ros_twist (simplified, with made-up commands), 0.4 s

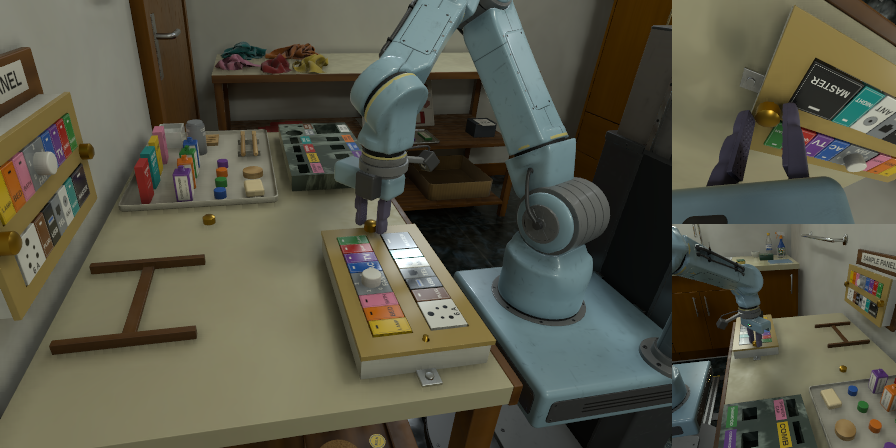R 391 20 55, 0 -1 -100, -60 80 -1, 29. Camera 576 600 388, -17 -86 -48, -98 19 2

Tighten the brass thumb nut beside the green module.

twist: {linear: {x: -0.012, y: -0.023, z: 0.002}, angular: {x: 0.00, y: 0.02, z: 1.97}}
gripper: {position: 0.029}
